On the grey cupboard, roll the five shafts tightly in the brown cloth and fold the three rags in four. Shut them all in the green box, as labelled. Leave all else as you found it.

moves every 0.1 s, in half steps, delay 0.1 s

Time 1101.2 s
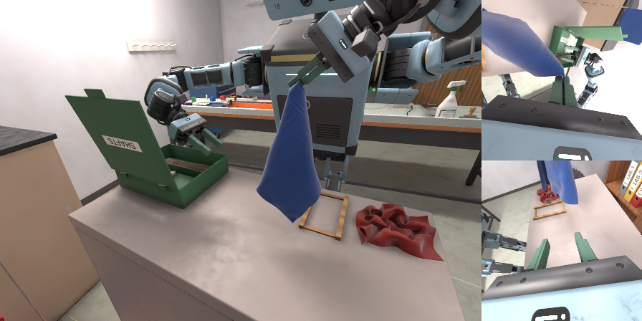C526 R478559396576551459453500412049e429520494 L526515369433564536440424523002e639487357

hold
hold
hold
hold
hold
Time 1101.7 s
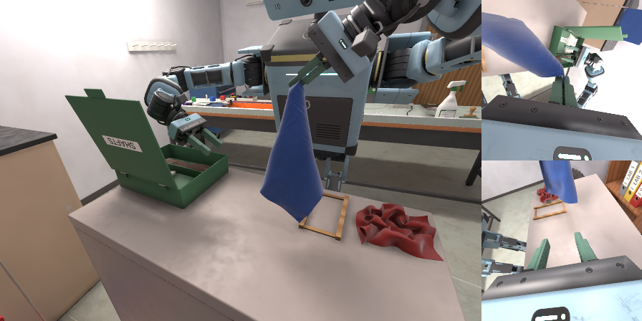C526 R478559396576551459453500412049e429520494 L526515369433564536440424523002e639487357

hold
hold
hold
hold
hold
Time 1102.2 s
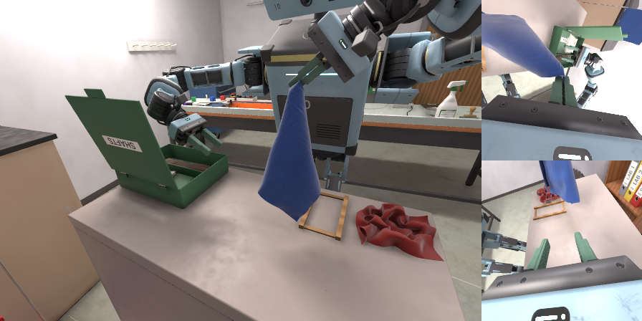C526 R478559396576551459453500412049e429520494 L526515369433564536440424523002e639487357

hold
hold
hold
hold
hold
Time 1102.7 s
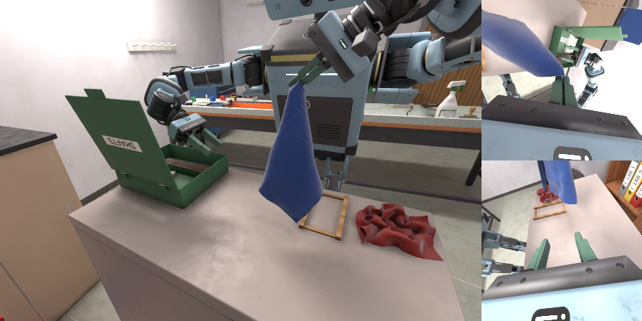C526 R478559396576551459453500412049e429520494 L526515369433564536440424523002e639487357

hold
L500502500510496504500
L500504500520494506500
L500506500523494508500
L497506501523494508500
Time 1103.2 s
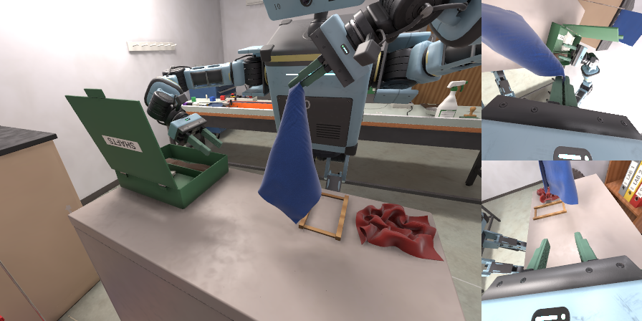C526 R478559396576551459453500412049e429520494 L526516369429557541442420512002e641491356

L499504502523492508500e511544490
L500504500523492508500
L500506500523494508500e510544492
L499506502523494508500e509550494
L497504501523494508500e510552495
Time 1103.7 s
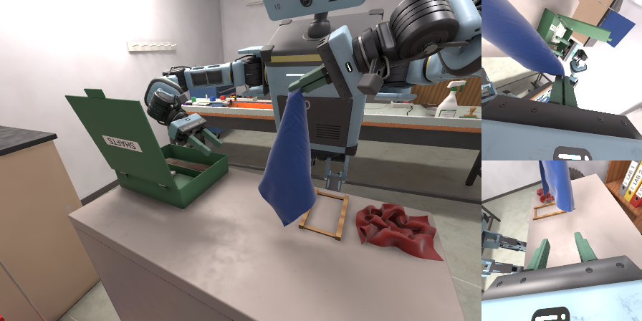C526 R478560396576551460453500412049e429521494 L526518369423542547447416490002e644503353

L497502501522494507500e505550496
L499506502522492507500
L499508502523492508500e507552500
L500502500523494508500e506556502
L500506500523494508500e505554503
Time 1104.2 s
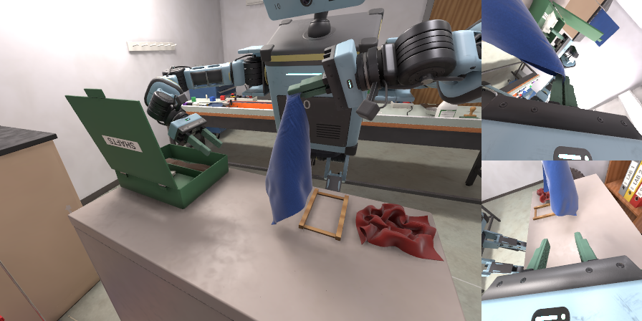C526 R478559396576551459453500412049e429520494 L525519369417527549454417468002e646517353

L497504501523494508500e507550504
L499504502523494508500e506552506
L499504502523492508500e505552508
L500504500522492507500e504548509
hold
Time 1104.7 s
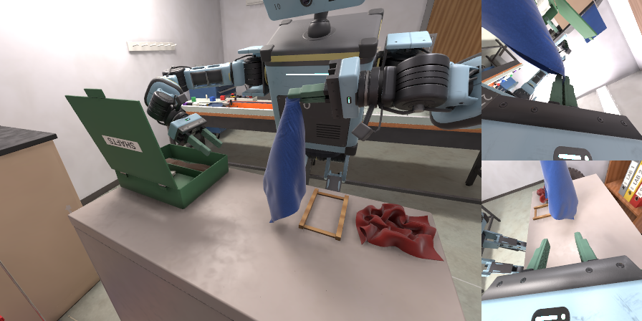C526 R478559396576551459453500412049e429520494 L525520369413510547463423448002e647531355

L500502500503500502500
hold
hold
hold
hold
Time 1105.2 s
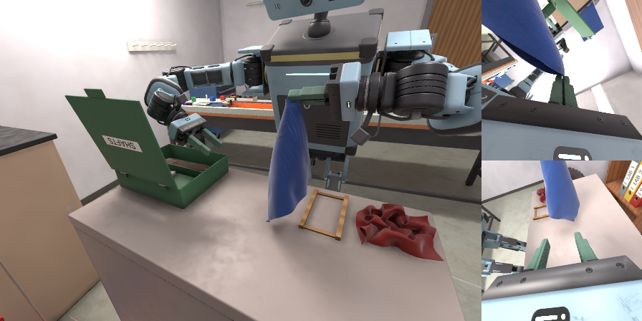C526 R478559396576551459453500412049e429520494 L525521369412508548464424447002e647532355

hold
hold
hold
hold
hold
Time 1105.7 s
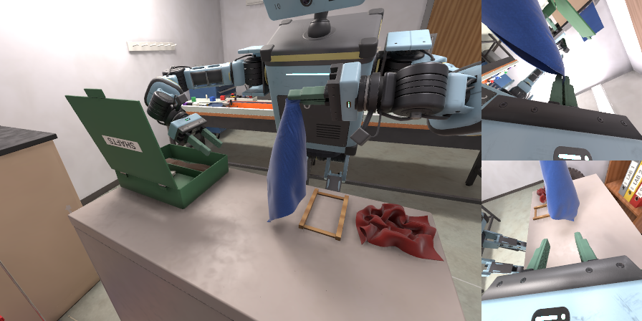C526 R478559396576551459453500412049e429520494 L525521369412509548464424447002e647532355

hold
hold
hold
hold
hold
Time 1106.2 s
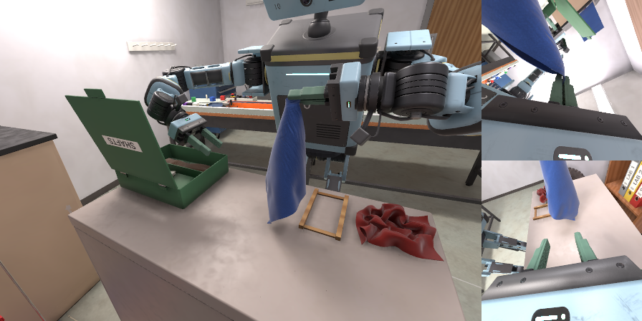C526 R478559396576551459453500412049e429520494 L525521369412509548464424447002e647532355

hold
hold
hold
hold
hold
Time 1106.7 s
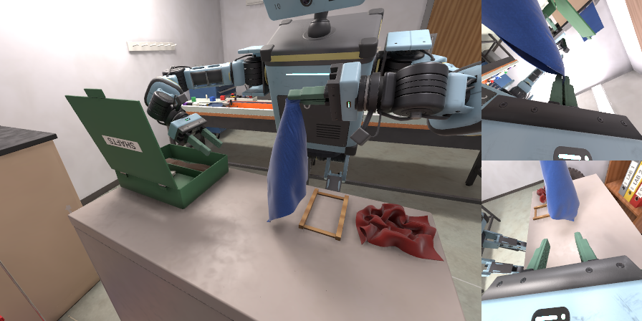C526 R478559396576551459453500412049e429520494 L525521369412509548464424447002e647532355

hold
hold
L497498501493500489500
L496496502488498478500
L496496502484498476500
L497498501483498475500
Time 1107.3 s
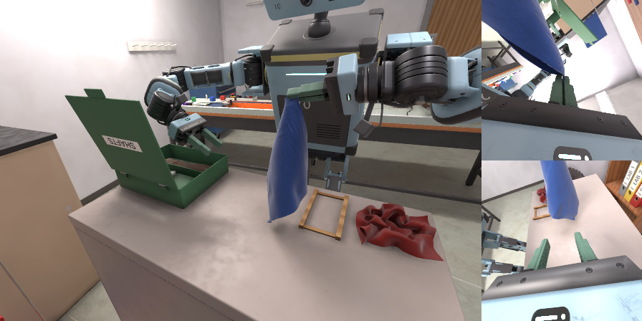C526 R478559396576551459453500412049e429520494 L525520370414520546456425451002e647526354

L498498499484498473500
L498498499485498474500
L497498501485498474500
L497496501483498475500
L497496501483498475500
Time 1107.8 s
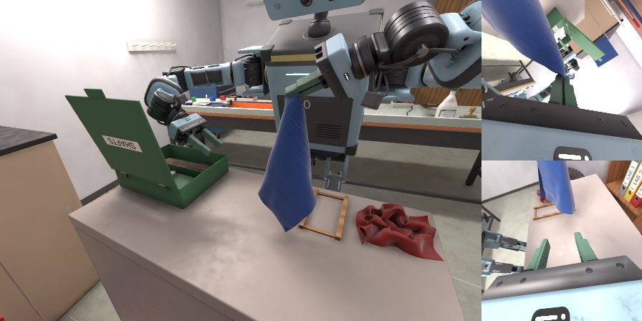C526 R478559396576551459453500412049e429520494 L524519370422549539438431462002e642508352

L498496499484498473500
L497496501485498474500e470446502
L497496501484498476500
L497498501483500475500
L499498502485500474500
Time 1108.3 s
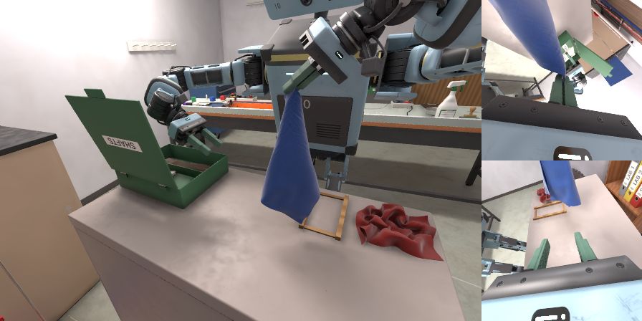C526 R478559396576551459453500412049e429520494 L523518370436572529423443471002e633494353

L497496501485498474500
L497496501483498475500
L497496501484498476500e462452516
L497498501484498476500
L497496501484500476500
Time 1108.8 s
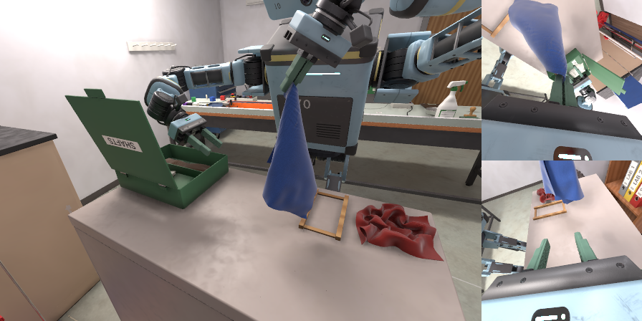C526 R478559396576551459453500412049e429520494 L522517370455588516412459476002e623482357

L497496501484500473500
L497498501484498473500
L497498501484498476500
L497496501484498476500
L499496502483498475500
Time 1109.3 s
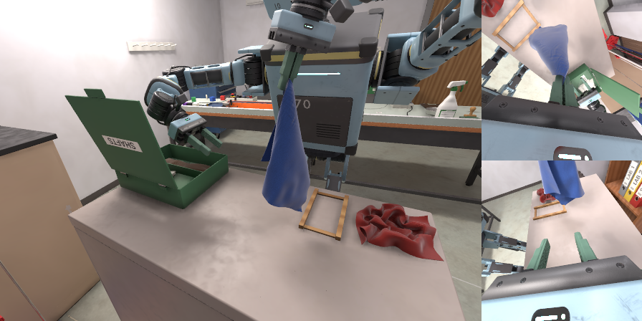C526 R478559396576551459453500412049e429520494 L522516370477597502405478480002e610473362

L497496501483498475500
L497496501485498474500
L497496501485500474500e451478533
L497496501486500477500
L497498501490498486500
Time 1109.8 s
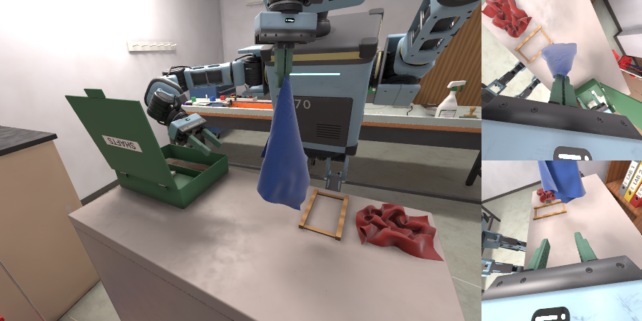C526 R478559396576551460453500412049e429520494 L521515370501599488402499480002e597467371

L500500500
L503502499500500500500
L501500498
hold
hold
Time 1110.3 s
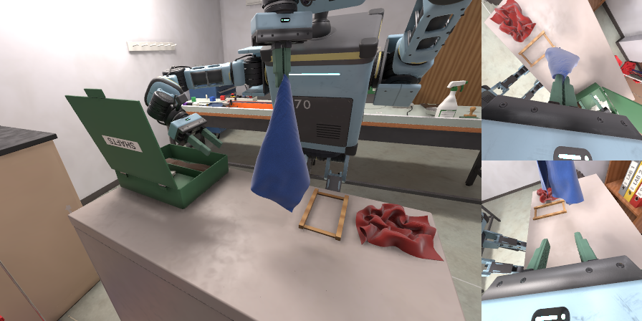C526 R478559396576551459453500412049e429520494 L521515370503599486402500480002e596467371

hold
hold
hold
hold
hold
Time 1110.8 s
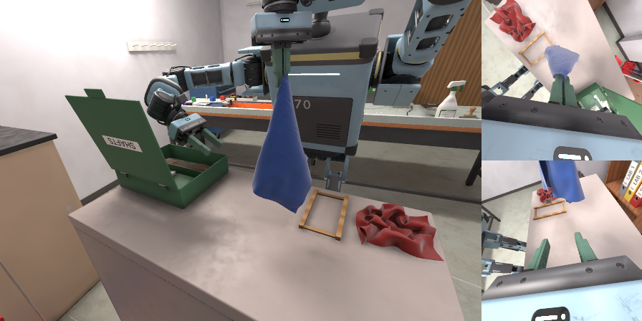C526 R478559396576551459453500412049e429520494 L521515370503599486402500480002e596467371

hold
hold
hold
hold
hold
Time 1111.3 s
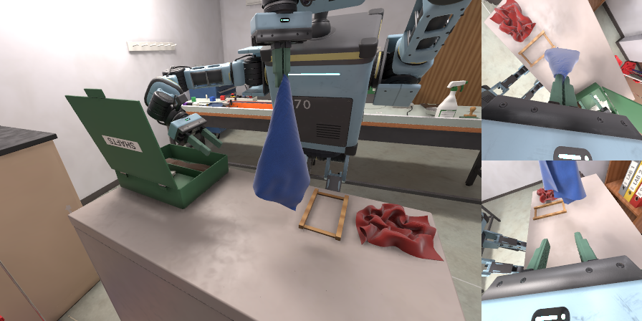C526 R478559396576551459453500412049e429520494 L521515370503599486402500480002e596467371

hold
hold
hold
hold
hold
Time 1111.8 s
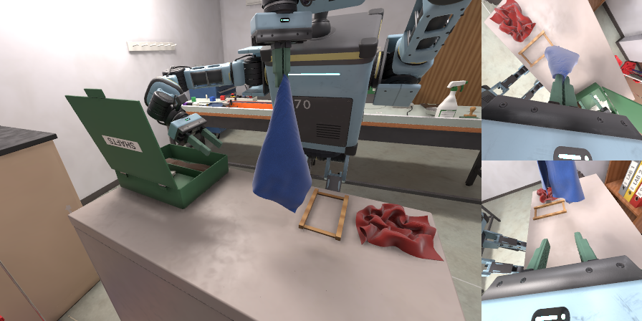C526 R478559396576551459453500412049e429520494 L521515370503599486402500480002e596467371

hold
hold
hold
hold
hold
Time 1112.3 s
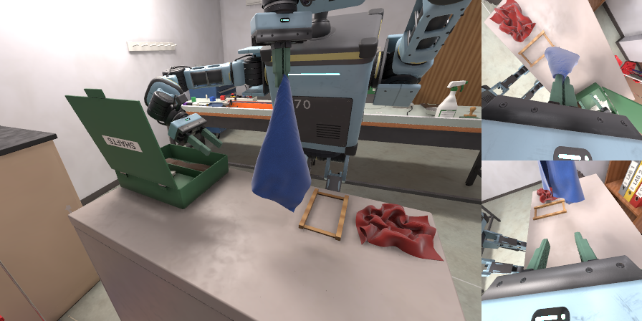C526 R478559396576551459453500412049e429520494 L521515370503599486402500480002e596467371

hold
hold
hold
hold
hold
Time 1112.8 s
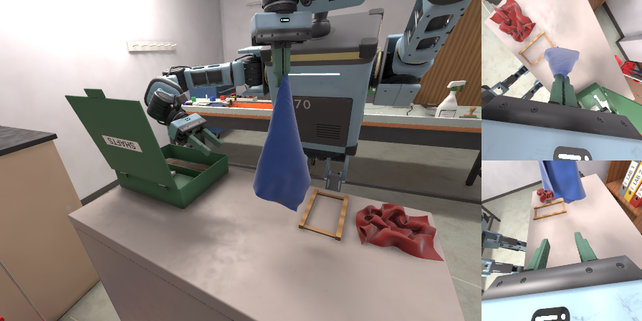C526 R478559396576551459453500412049e429520494 L521515370503599486402500480002e596467371

hold
hold
hold
hold
hold
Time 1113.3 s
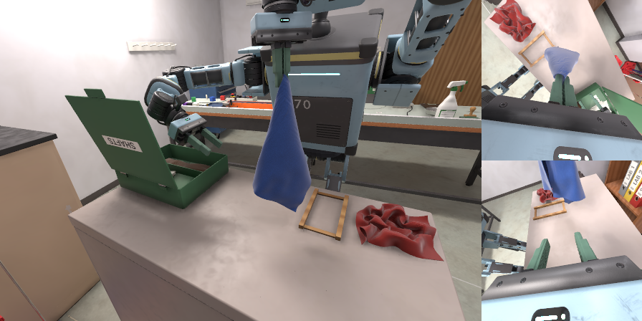C526 R478559396576551459453500412049e429520494 L521515370503599486402500480002e596467371

hold
hold
hold
hold
hold
R527488487501496506496
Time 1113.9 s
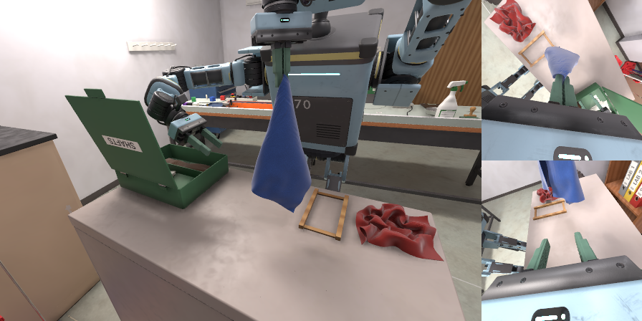C526 R478559396576551459453500412049e429520494 L521515370503599486402500480002e596467371

R554476475505490510492
R566470471506488513500
R566470471506488513495e506470435
R566470471506488513500e508464434
R562474473504490512497e513468435
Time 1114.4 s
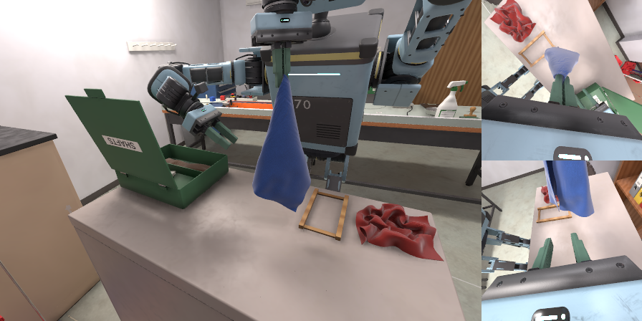C526 R495552389573561470462500407036e430514478 L521515370503599486402500480002e596467371

R555488476503494507500e514480445
R547504478501498503497
R543510480500500500500
R542508482
R526506488
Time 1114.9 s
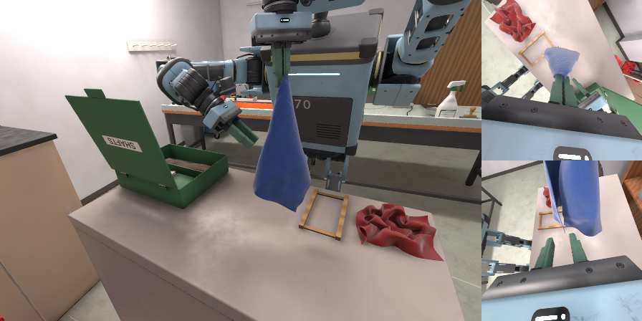C526 R508552383572564473465500406030e434511466 L521515370503599486402500480002e596467371

R509502496
hold
hold
hold
hold
R509508496
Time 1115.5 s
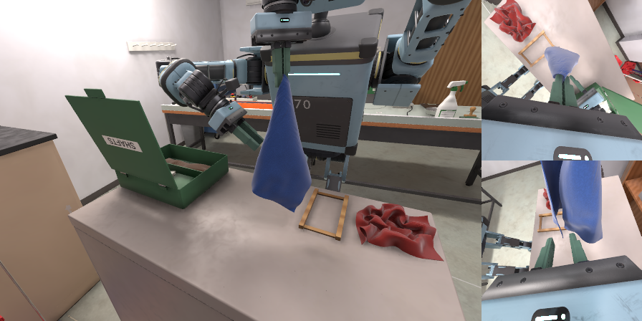C526 R510552382572564473465500406030e434511465 L521515370503599486402500480002e596467371

R519518493
R524522492
R523520491500500500497e507500481
R523520491
R521518492
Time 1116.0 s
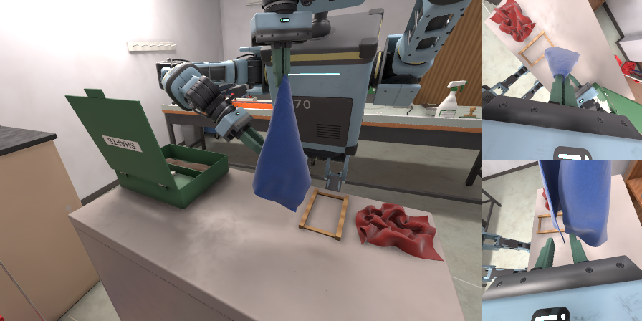C526 R514556380572564473465500406029e435512461 L521515370503599486402500480002e596467371

R512512496
hold
R500500500
R500500500500500500495
hold
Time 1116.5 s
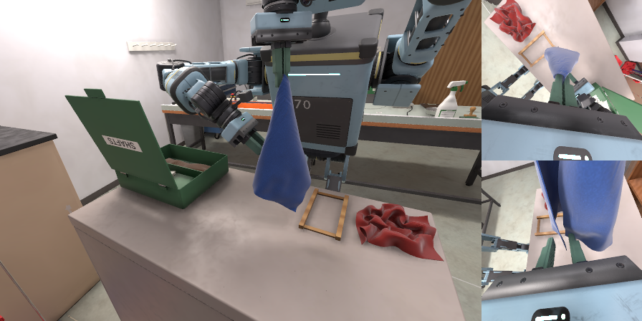C526 R517559379572564473465500406026e436513458 L521515370503599486402500480002e596467371

R500500500500500500495
hold
R500500500500500500494
hold
R500500500500500500497
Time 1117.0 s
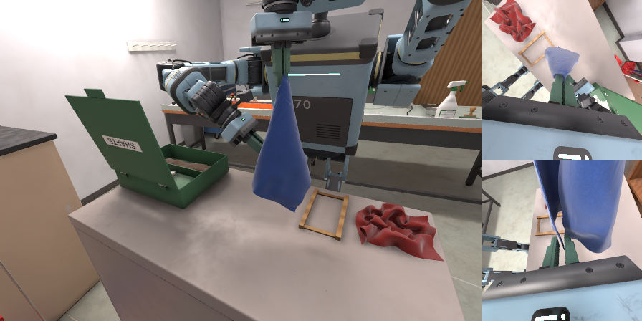C526 R517559379572564473465500406011e436513458 L521515370503599486402500480002e596467371

hold
R500500500500500500494
hold
hold
hold
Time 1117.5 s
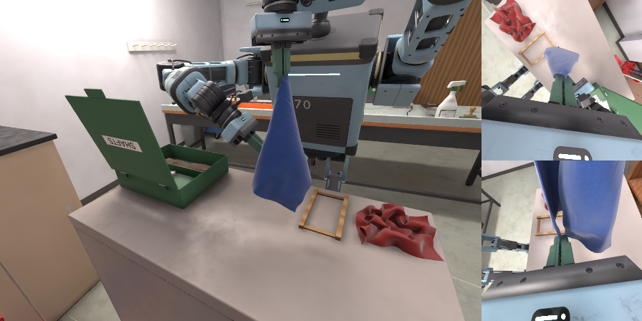C526 R517559379572564473465500406002e436513458 L521515370503599486402500480002e596467371

hold
hold
hold
hold
hold
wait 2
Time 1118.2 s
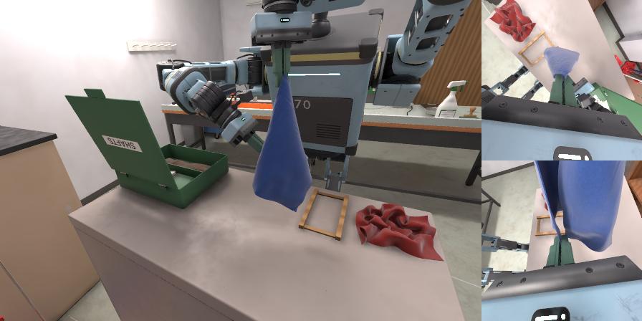C526 R517559379572564473465500406002e436513458 L521515370503599486402500480002e596467371

hold
hold
hold
hold
hold
R500498504502504501500 L497500498502496501500
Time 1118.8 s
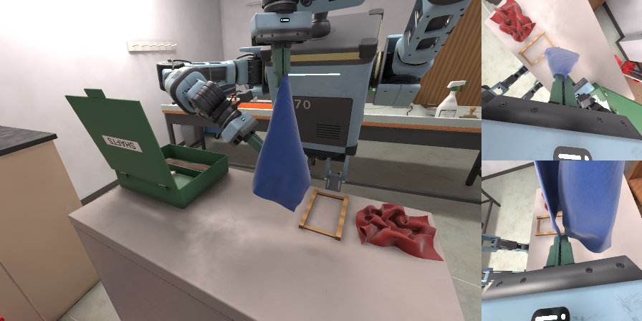C526 R517559379572564473465500406002e436513458 L521515370503599486402500480002e596467371

R498498511506510502500 L490500496503492502500
R497498512508514503500 L489500495503490502500
R497496512508514503500 L488500497503490502500
R497496512510516504500 L486500496503488502500
R498496515511516505500 L484500495505488503500
